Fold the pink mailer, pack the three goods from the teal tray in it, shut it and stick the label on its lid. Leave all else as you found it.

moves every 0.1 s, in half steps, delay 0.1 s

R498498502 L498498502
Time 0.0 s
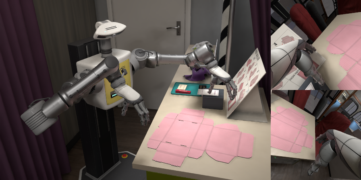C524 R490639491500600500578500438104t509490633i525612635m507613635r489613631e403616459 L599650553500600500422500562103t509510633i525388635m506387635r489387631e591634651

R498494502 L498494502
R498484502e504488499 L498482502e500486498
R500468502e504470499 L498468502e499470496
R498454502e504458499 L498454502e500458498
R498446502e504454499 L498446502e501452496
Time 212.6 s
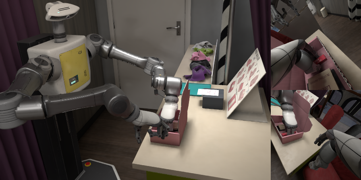C524 R506643457502598518599495516069t512508634i525593636m507594635r489544572e392592434 L524676511500600500533500595019t515468634i525432636m507434635r489453560e517630620

R520512513511532506500t502510500i500490500m500490500 Lt499508500i500491500m500489500r500501505
R509506509505516503500t502509500i500490500m500490500 Lt499506500m500492500r500501506
Rt501509500i500494500 Li500496500m500495500r500501505
Rt501503500i500494500m500495500 Lr500502505
R498498502500500498500t500502500m500496500 Lt500498500i500501500m500502500r500502504
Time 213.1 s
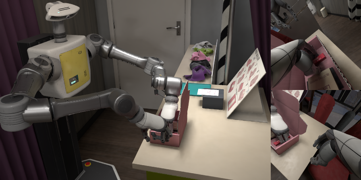C524 R510646459501597526600501493038t514523634i525577636m507578635r489544572e395595434 L524676511500600500533500595037t514476634i525423635m507422635r489455568e517630620

Rt500499500i500498500m500499500 Lt501493499i500502500r500501502
Rt500505499i500497499m500497499r500500499 Lt501485497i500506499m500506498r500500498
R498494502t500502500i500500499m500499500 L498496502t502479495i499509498m500508497r500500497
R498484502t500502500i500499500m500499500e506484501 L499486504t501486496i499508498m500507498r500500497e501482496
R499498504t500506499i500497499m500497499r500500498e506504501 L498498502t498511503i501497501m500497502r500500502e499500496
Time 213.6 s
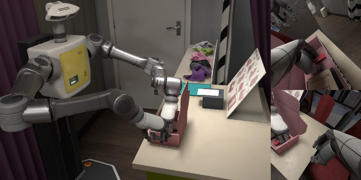C524 R510646459502597526600500493030t515527634i525572635m507574635r489544571e395595434 L524676511500600500533500594018t517463632i525428634m507428633r489457569e517630620

Rt501511498i499494499m500494498r500500497 Lt497515503r500500503
Rt501511498m500494499r500500497 Lt497515503m500496502
Rt500508498m500496499r500500497 Lt499508501m500499501
R498498502t499505499r500500497 Lt500501500
Rt498491503i501504502m500504502r500500499 L499498506t500498500m500501500
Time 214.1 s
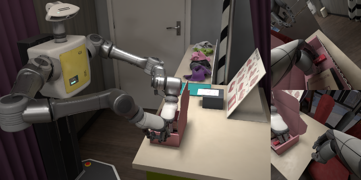C524 R510646459502597526600500493013t517539632i525567634m507567634r489544567e395595434 L524676511500600500533500595034t514475635i526425635m507425636r489457571e517630620

Rt498488503i501507501m500507502r500500505 L506474527499484508500
L516438556497460519500t501494499i499502500m500503499
Rr500500504 L524414579494444525500t500498500i500501500m500501500
L525410585494440527500i500501500
Rt500499500 L524410583494442529500
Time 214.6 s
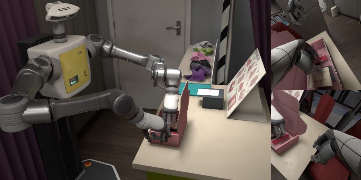C524 R510646459502597526600500493029t515529634i526574635m507574635r489544571e395595434 L527665520490599497509504599028t515471634i525426635m507427635r489457571e519629632

R500498502 L524410581494442529500
R518478512512506498500 L522412582494442529500
R546450526525516494500 L522412584494440529500
R564430537535522493500 L528414583494440527500
R566428539537522493500 L536418580492442527500
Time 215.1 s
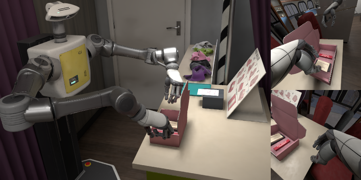C524 R514641462505594534599499488030t515528634i526574635m507574635r489544571e398595435 L532642540471594480456506590029t515472634i526426635m507426636r489457571e519625656

R566430539537522493500 L556434567487442524500
R567434541537522493500 L580450551483442521500
R553468545527518494500 L597464538480442517500
R536512549514510496500 L604470533480442515500
R518530538506504497500 L578496511483454511500
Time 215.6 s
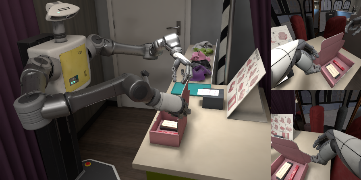C524 R532625473519578559595500469030t515528634i526574635m507574635r489544571e410597438 L549626555471583452416501554029t515472635i526426635m507426636r489457571e515622670

L540528480489470506500
L508536471
L497518482498494500500
hold
hold
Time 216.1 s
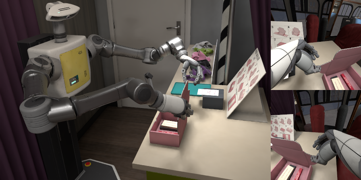C524 R535629478521577561595500468030t515528634i526574635m507574635r489544571e412600439 L560629552479577439406500533029t515472635i526426635m507426636r489457571e514628667

hold
hold
hold
R500500500
Re508498503
R498498500
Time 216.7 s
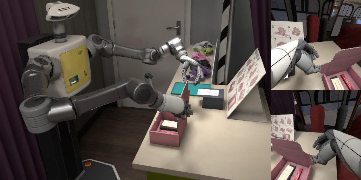C524 R535629478521577561595500468030t515528634i526574635m507574635r489544571e412600439 L560629552479576439405500532029t515472635i526426635m507426636r489457571e514629667

hold
hold
hold
R498500502 L498500502
Re507496503 Le500496498
Re507492503 Le498492498
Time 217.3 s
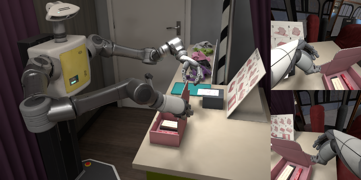C524 R535630477521577561595500468030t515528634i526574635m507574635r489544571e412600439 L560630553479576439405500532029t515472635i526426635m507426636r489457571e514629667

Re505488503 Le495490497
Re505490503 Le493490497
R498500500e505488503 Le492486497
Re505486503 L498500500e492484497
Re505484505 Le490484497
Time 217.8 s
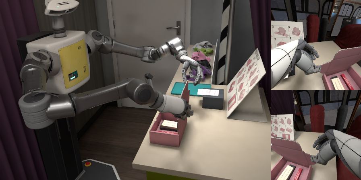C524 R535629477521577561595500468030t515528634i526574635m507574635r489544571e412596439 L560629553479576439405500532029t515472635i526426635m507426636r489457571e513626668

Re505484505 Le490484497
Re505482505 Le490482497
Re505482505 Le490482497
Re505482505 Le489482496
Re507484507 Le489482496
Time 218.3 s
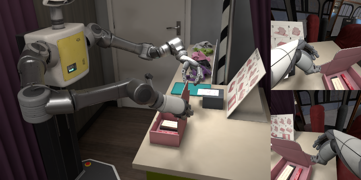C524 R535629477521577561595500468030t515528634i526574635m507574635r489544571e412591439 L560629552479576439405500533029t515472635i526426635m507426636r489457571e510621668

Re507484507 Le489480496
Re505482507 Le489480496
Re507482507 Le489480496
Re507486507 Le491484495
Re507490505 Le495488495
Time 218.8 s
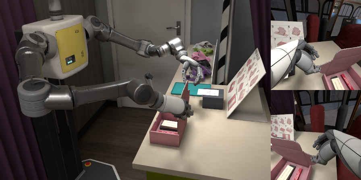C524 R535630477521577561595500468030t515528634i526574635m507574635r489544571e412586441 L560630552479576439405500533029t515472635i526426635m507426636r489457571e506616668

R498496500e507492505 L498498502e497490494
Re507494505 Le497492494
L498494500
R496498503
hold
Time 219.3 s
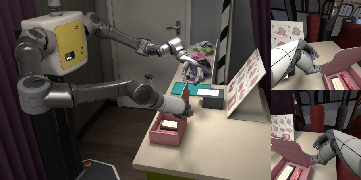C524 R535629477521577561595500468030t515528634i526574635m507574635r489544571e412584441 L560630552479576439405500532029t515472635i526426635m507426636r489457571e505613668

hold
R499508508t500502500i500499500m500498500 L493508491t500497500i500501500m500502500
R498518516t501505500i500496500m500495500 L489520479t501494500i500504500m500506500
R499524520t501505500 L486526472i500504500
R501524518500502500500t501505500i500496500m500495500 L485524470502502498500t501495500i500505500m500506500
R501526518t501504500i500496500m500495500 L486524472t501495500i500505500m500506500
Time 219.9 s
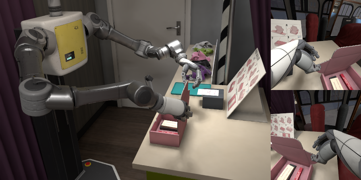C524 R535633480521577561595500468022t515532634i526571635m507570635r489544571e412587442 L559633549479576439405500533020t516467635i526430635m507431636r489457571e504616665

R499524518t501504500i500496500m500495500 L486522474t501495500i500505500m500506500
R498512512t501504500i500496500m500495500 L490514485t501495500i500505500m500506500
Rt501504500i500496500m500495500 Lt501495500i500505500m500506500
R498498502t501504500i500496500m500495500 Lt501495500i500505500m500506500
Rt501504500i500496500m500495500 L498498502t501495500i500505500m500505499
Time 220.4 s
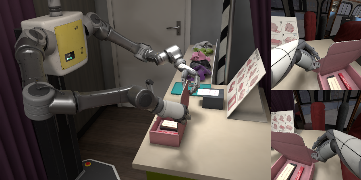C524 R535638483521577561594500467009t517538634i526565635m507562635r489544571e413591443 L557638543479577440406500533004t517460635i526437635m507441636r489457571e503620660

Rt501504500i500496500m500495500 Lt500500499i500505500m500501499
Rt501504500i500495500m500498500 Lt500497499i500501500m500503499
Rt500499500i500495500m500500499 Lt501491498i499502499m500505498r500500499
Ri500495500 Lt502486496i498504498m499507497r500500497
Rt501506498i499499499m499495498r500500499 Lt502483494i498506497m499508495
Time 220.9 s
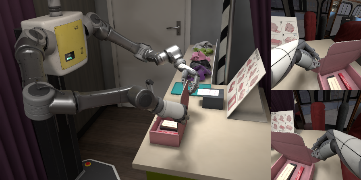C524 R535638483521577561594500467001t517541635i526558636m507558636r489544571e413591444 L557638543479577440406500533000t517458635i526442636m507443636r489457571e503620660

Rt502513496i499497498m499493498r500500497 Lt502485494m499509495r500500497
Rt502517494i498496497m499492497 Lt501485495r500500497
Rt502515495i499495498r500500497 Lt501485495r500500497
Rt501515495r500500497 Lt501485495r500499497
Rt501514495r500500497 Lt501485495r500499497
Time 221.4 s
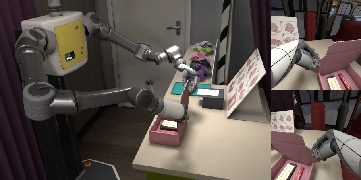C524 R535638483521577561594500467000t517543634i525558635m506557635r489544568e413591444 L557638543479577440406501533000t517457635i525442635m507443636r489457566e503620660

R496496503t501514495r500500497 Lt501485495r500499497
Rt501514495m500492496r500501497 Lt501485495r500499497
Rt501514495r500501497 Lt501485494
Rt501514495r500501497 Lt501485494r500499498
Rt501514495r500501498 Lt501485494r500498499
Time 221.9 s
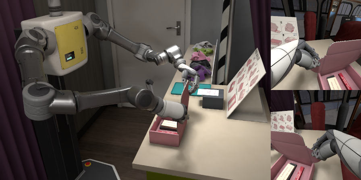C524 R535638483521577561594500467000t517543634i526558635m507557635r489545563e413591443 L557638544479577440406500533000t517457635i525442635m507443636r489455561e503620660

Rt501514495 Lt501485495
R495498505500510500500t501514495r500502499 L494498503500488500500t500485495
R487500508500530500500t501514495 L486498504500470500500t500485495
R481500511500544500500t501514495 L478496503500456500500t500485494i499506498
R482500513500550500500t501514495 L476496502500450500500t500485494
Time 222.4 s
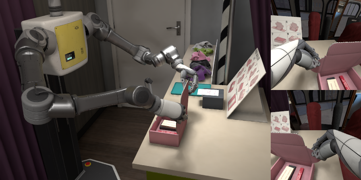C524 R534638483529577557589501454000t517543634i526558635m507557635r489547560e410595444 L556638544487577438402500520000t517457635i525442635m507443636r489453560e501623659

R484500513500552500500t501514495 L478496499500448500500t500485494
R486500516500552498500t501514495m499490495 L479498497500448500500t500485495m499510496e468544436
R489500520500552498500t501514495 L479498495500448500500t500485495i499505498m499511495e472536431
R489500524500552500500t501513495i499496498 L476498491498448500500t500485495e473530423
R490500528500550500500t501513495 L476498487498448500500t500485495m500513494e476524417
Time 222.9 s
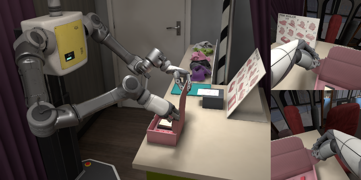C524 R531638485552577538559500419000t517543634i525557635m508559636r489547560e408615453 L552637544516577439403500475000t517457634i525443635m506441637r489453560e491636646

R492500531502550500500t501513495m497488494 L475500483500448500500t499486495m500512494
R493500535502550500500t500512496e554540563 L471500480500450498500t499486495
R492502544500548498500t500512496e556536567 L466500473500452498500t499486495m498510495
R486506544497536494500t500512496m500490495e539534559 L462504477497462494500t499486495
R478514540497520490500t500513496m500492496e508532539 L456508486496480488500t499486495i498508497m499509496e480510473
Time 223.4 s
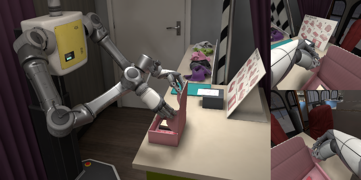C524 R529637491564576512519499402000t517543634i526559635m506556634r489547560e418626467 L547638541542576451424501435000t517456634i526440636m507444636r489453560e484641625

R468520533496508486500t500513496e479530519 L453516497494492485500t499486495m500508497e485512510
R466526527494502485500t500513496e463528509 L454522503493500483500t499486495i499509497
R467532523494498485500t500513495e456528506 L460528504493502483500t499486495
R469538521494496485500t500512495e454528505 L462534504494504485500t499486495m499509495
R471542520494496485500t500512495e454526505 L466538503496504484500t499486495
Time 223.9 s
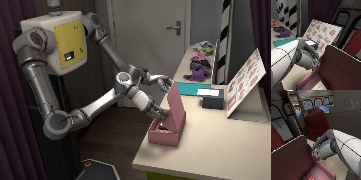C524 R521641496575566503511492401000t517543634i526561636m506556635r489547560e412633472 L537641543557566451430508430000t517456635i526438636m507443637r489453560e479645627

R474546518496498484500t500512496e456524506 L470542502496504484500t499486495
R478548517496498484500t500512496e459520508 L472544500494504485500t499486495
R480548515493496483500t500512496e461520510 L474544500494504485500t499486495
R482546515493496483500t500512496e465518509 L476542502493504483500t499486495
R484550514494496485500t500512496e466522517 L478546501495504482500t499486495
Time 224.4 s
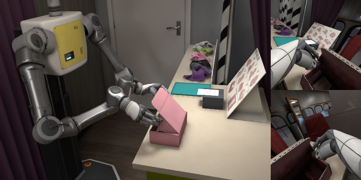C524 R514651498585553500509485402000t517543634i526562636m506556635r489547560e400639474 L530651545566554447431515429000t517457635i527438636m507443636r489453560e472650635

R490540514496496488500t500512496e473520520 L484536498496504486500t499486495
R496524511497496494500t500512496i498490497 L492520497t499486495
Rt500512496 Lt499486495
Rt500512496 Lt499486495
Rt500512496 L497500494t499486495
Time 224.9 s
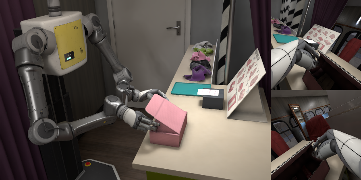C524 R512656499589546499508481402000t517543634i526562636m506556635r489547560e394643477 L528656545570547446432519429000t517457635i527438636m507443636r489453560e469651639

Rt500506498i499495498m500496498 Lt500493498i499505499m500504498
R503502508t500499500i500499500m500499500 Lt500500501i500501500m500501500
Ri500501500m500501500 Lt500501500i500499500m500499500
R503502508500498502500t500499500
Rt500499500i499499499m500501499 Lt500501499i499501499m500499499
Ri499499499m500501499 Li499501499
